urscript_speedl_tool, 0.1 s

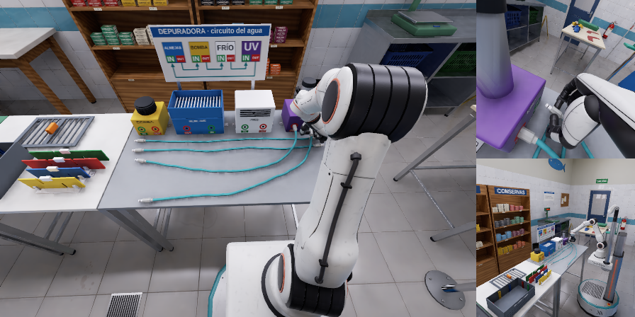R 349 652 656, -7 96 28, 100 5 7, 4, tips 26 48 154, 26 82 156, 9 64 89, -14 60 80, -31 60 73. Base. Head -2 52. Camera 688, 0 79 62, 100 0 0

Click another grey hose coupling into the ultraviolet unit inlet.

speedl(in_tool([-0.007, 0.007, 0.003, 0.11, -0.68, -0.13]), a=5)
rq_move(255)
set_thumb([0.000, 0.000, 0.000])
set_index([0.000, 0.000, 0.000])
set_middle([0.000, 0.000, 0.000])
set_ring([0.000, 0.000, 0.000])
set_little([0.000, 0.000, 0.000])
set_base([0.000, 0.000, 0.00])
set_head([0.00, 0.00])
